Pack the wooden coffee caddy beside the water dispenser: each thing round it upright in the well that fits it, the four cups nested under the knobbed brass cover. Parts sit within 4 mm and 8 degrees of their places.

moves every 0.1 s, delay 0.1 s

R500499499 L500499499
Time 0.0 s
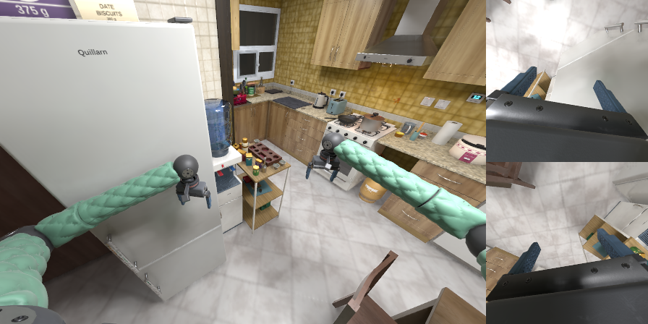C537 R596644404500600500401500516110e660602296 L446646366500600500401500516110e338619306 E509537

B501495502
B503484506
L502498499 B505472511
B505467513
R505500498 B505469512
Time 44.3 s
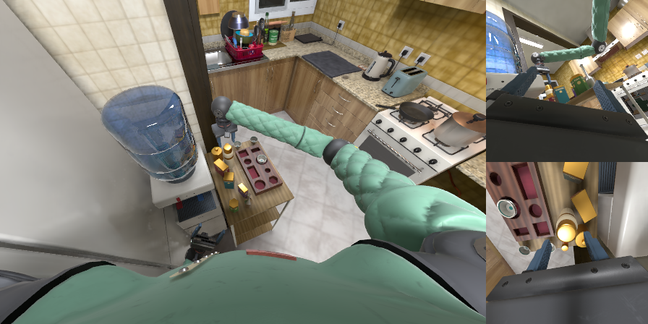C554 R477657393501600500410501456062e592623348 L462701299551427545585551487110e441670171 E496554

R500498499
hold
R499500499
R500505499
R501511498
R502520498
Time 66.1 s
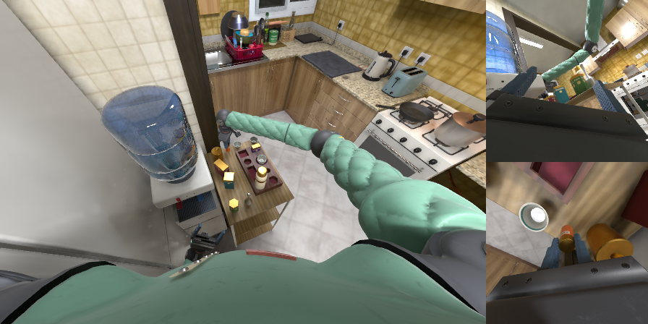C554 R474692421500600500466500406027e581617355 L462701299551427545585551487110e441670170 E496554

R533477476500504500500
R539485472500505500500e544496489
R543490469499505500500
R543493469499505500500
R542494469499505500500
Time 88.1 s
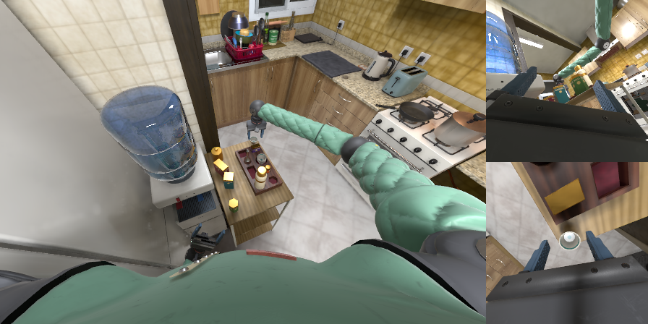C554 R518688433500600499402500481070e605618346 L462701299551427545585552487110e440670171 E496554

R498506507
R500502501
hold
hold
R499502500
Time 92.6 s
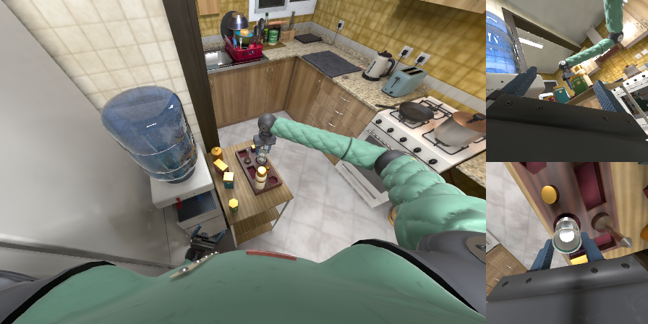C554 R526681396500600500402500481053e632618330 L462701299551427545585552487110e440670171 E496554

R500507498
R500509499
R499510499
R499511499501500499500
R499511499
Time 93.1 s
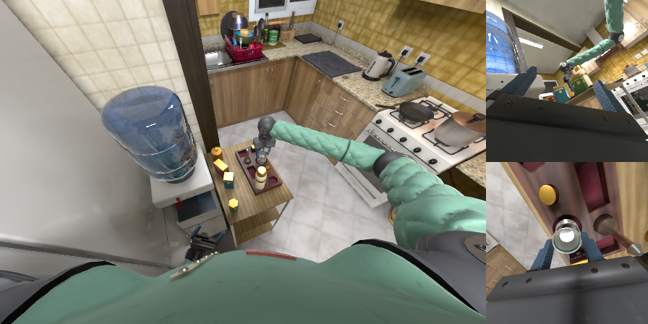C554 R526685396500600500402500482053e631620329 L462701300551427545585552487110e440670171 E496554

R499507499
R499504499500500500510
R499501499500500500509
hold
hold
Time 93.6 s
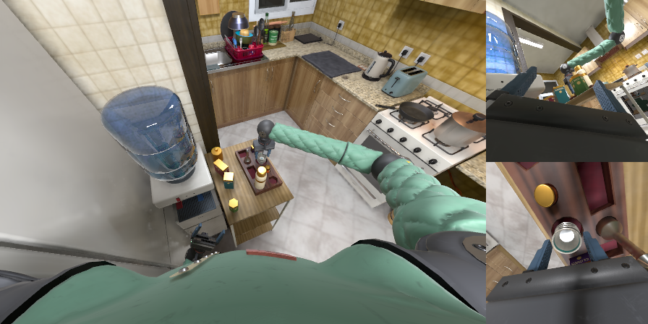C554 R526689396500600500402500482063e631621328 L462701300551427545585552487110e440670171 E496554

hold
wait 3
R499492499
R499484499
R496471500
R492460500500500500483
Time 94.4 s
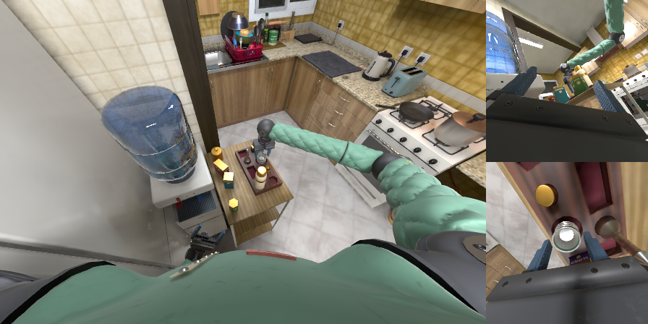C554 R526687396500600501402500482062e631620329 L462701300551427545585552487110e440670171 E496554

R485452501e493486516
R478453502e487486520
R469464504
R460476505
R452490506
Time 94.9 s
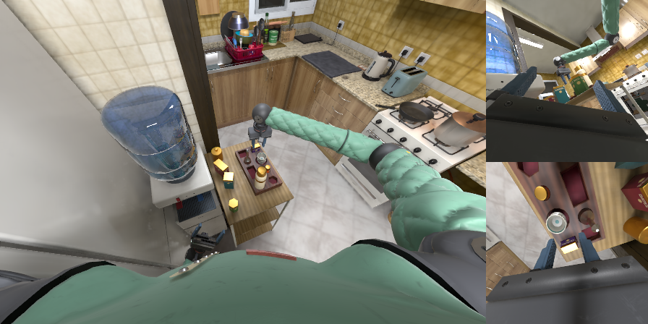C554 R517666398500600501402500482045e626615337 L461701300551427545585552487110e440670171 E496554

R447499507
R446507507
R446510506e451508518
R447511506e451506517
R446510506e449506515
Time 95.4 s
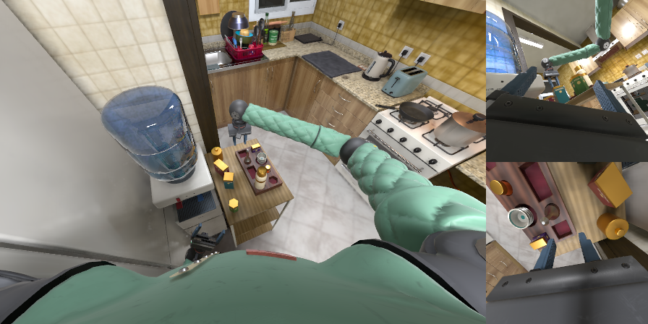C554 R491667402500600500402500482045e604619347 L462701299551427545585551487110e441670171 E496554

R445511507e447507512
R447511507e448505510
R455511505e455504507
R463511504e462503505
R479508502
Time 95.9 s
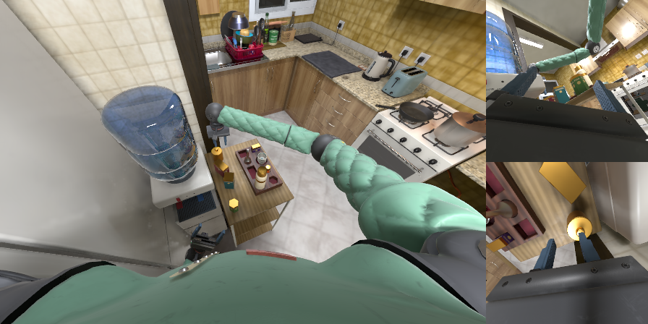C554 R464673405501600500402501481045e579621353 L462701299551427545585551487110e441670171 E496554

R491505501
R499502500
R501500499
hold
hold
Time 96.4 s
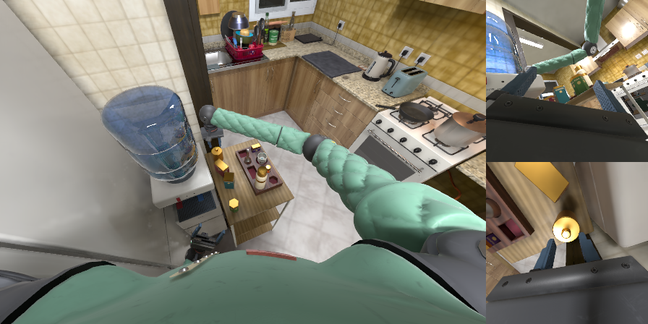C554 R458676406500600500402500482045e572622353 L462701299551427545585551487110e441670171 E496554

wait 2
R502498499
hold
R502499499
R501499499
hold
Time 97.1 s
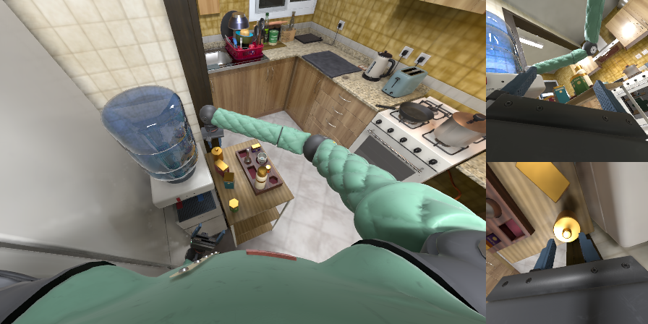C554 R459676406500600501402500482045e573622353 L462701299551427545585551487110e441670171 E496554

hold
R500503499
R501509499
R501517499
R501521499
R500517499
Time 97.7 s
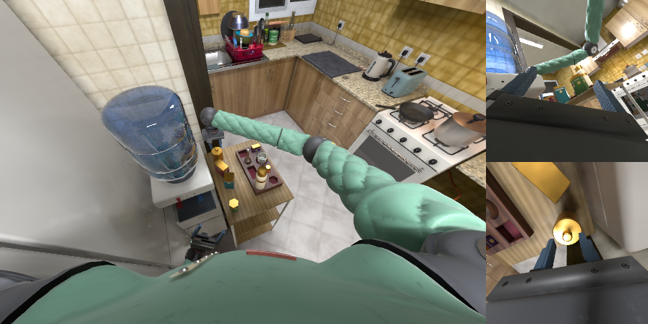C554 R459680406500600500402500482045e573624352 L462701299551427545585551487110e441670171 E496554

R500509499
R501503499
hold
hold
R500499499500500500460
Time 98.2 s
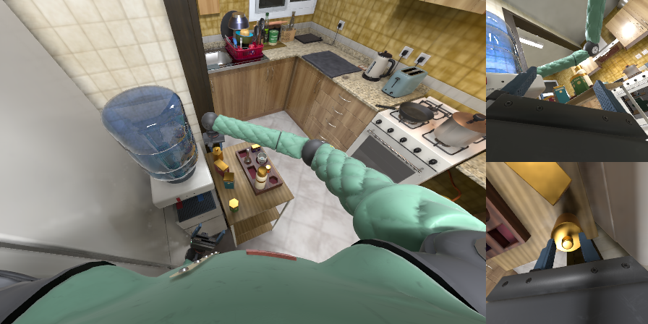C554 R459686406500600500402501482045e572626351 L462701299551427545585551487110e441670171 E496554

R500499499500500500460
R500499499500500500460
R501498499500500500479
hold
hold
R501493499
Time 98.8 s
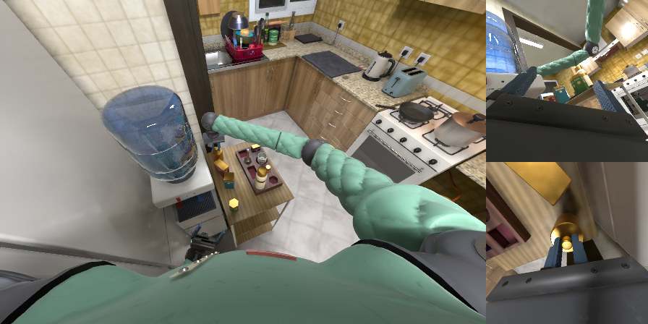C554 R459686406501600500402501481020e572626351 L462701299551427545585551487110e441670171 E496554

R503485499
R509474498
R518465497e519488505
R528460496e528485505
R535458495e534485503
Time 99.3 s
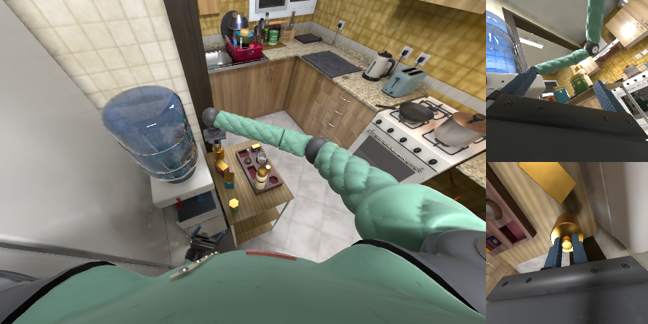C554 R463678406500600501402501482020e577623352 L462701299551427545585551487110e441670171 E496554

R538460493e535487500
R538460493e535486499
R538459494e535485498
R538460494e534485497
R540463494e536485495
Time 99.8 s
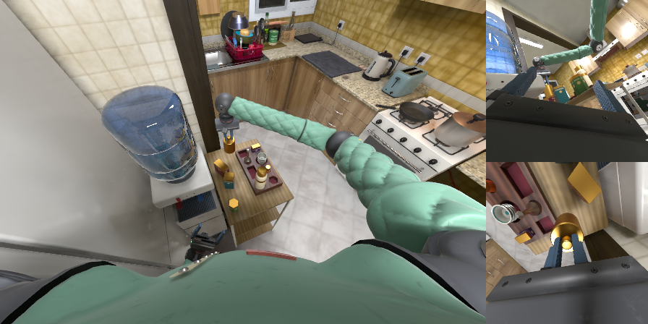C554 R481657403500600501402500481020e595615352 L462701299551427545585552487110e441670171 E496554

R542468493e537486493
R546479492e539489489
R550487492e543492483
R550497492e543495479
R547506492e540497478
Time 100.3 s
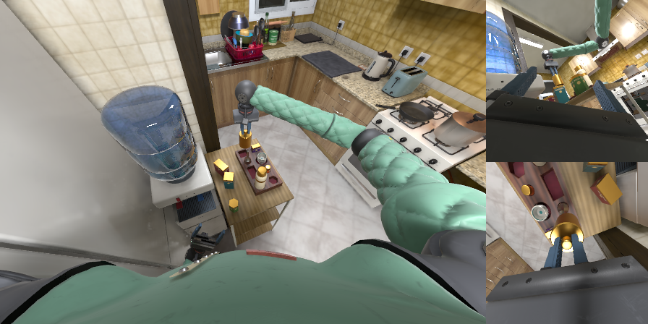C554 R504644400500600501402500481020e616609347 L462701299551427545585552487110e440670171 E496554

R541519493e534502477
R533529494e526506478
R524534495e518509481
R516532497e511509486
R509523498e506507491
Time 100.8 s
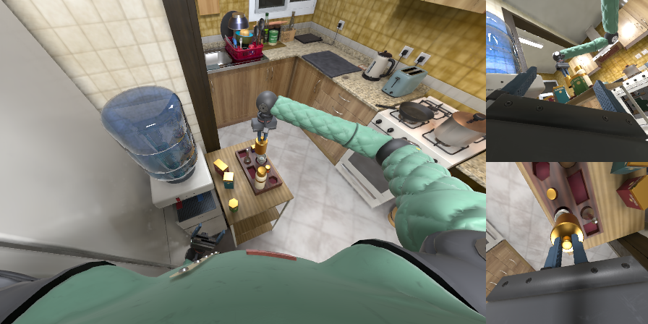C554 R523655397500600500402500481020e632610335 L461701300551427545585552487110e440670171 E496554

R503511498
R500503498
hold
hold
hold
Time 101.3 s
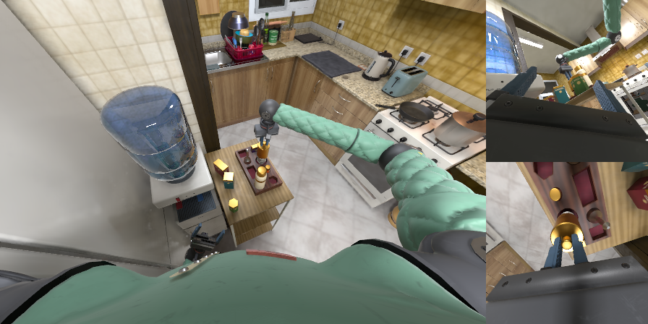C554 R526662396500600500402500482020e634612332 L462701299551427545585552487110e440670171 E496554

hold
hold
R498498499
R497498499
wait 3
R499500499
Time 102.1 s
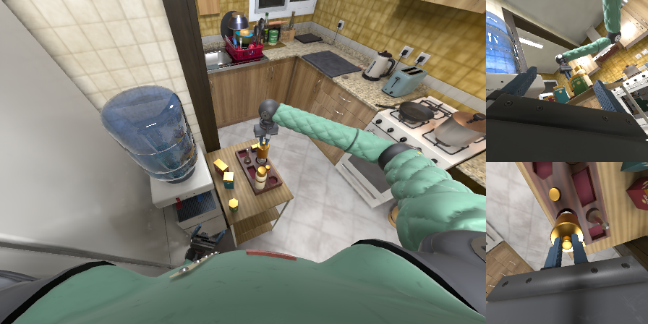C554 R525662396500600500402500481020e633612333 L462701299551427545585552487110e440670171 E496554

R499502498
R499505498
R499507499
R499508499
R499509499
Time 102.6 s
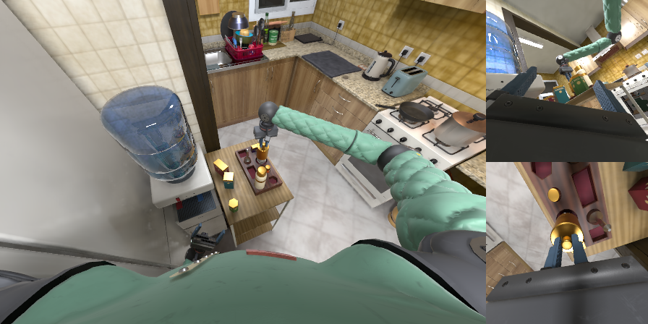C554 R525666396500600500402500481020e633613332 L462701299551427545585552487110e440670171 E496554

R499512499
R499514499
R499516499
R500517499
R500517499
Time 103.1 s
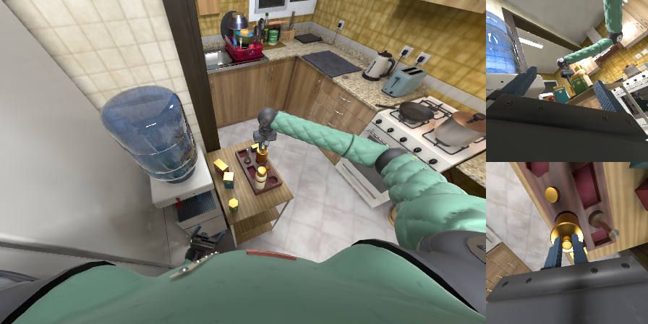C554 R525674396500600500402500481020e632616331 L462701299551427545585552487110e440670171 E496554

R499516499
R499516498
R499514498
R499509499
R499505499500500500510
